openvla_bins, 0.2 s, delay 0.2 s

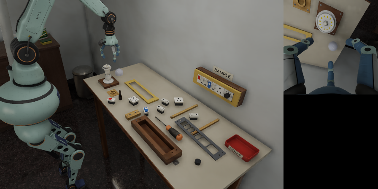R -198 -250 1353, 0 82 57, -40 -52 75, 93, tips 0 -59 147, 46 26 147, -46 26 147. Base. Camera 1529, 0 -82 -57

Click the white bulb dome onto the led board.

137 140 158 128 128 128 132 128 132 128 126 126 128 130 126 128 128 128 128
